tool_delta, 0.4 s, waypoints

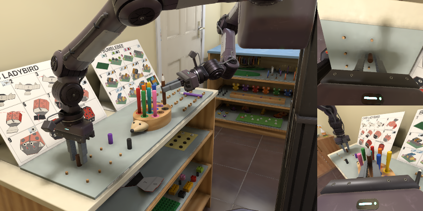R 14 319 997, -93 26 -25, -26 0 97, 13. L -254 432 696, 0 100 0, -87 0 48, 30. Base. Camera 468, -1 36 93, 100 3 0

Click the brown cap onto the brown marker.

R481491524502504499487 L500500502500500500470 B500500500
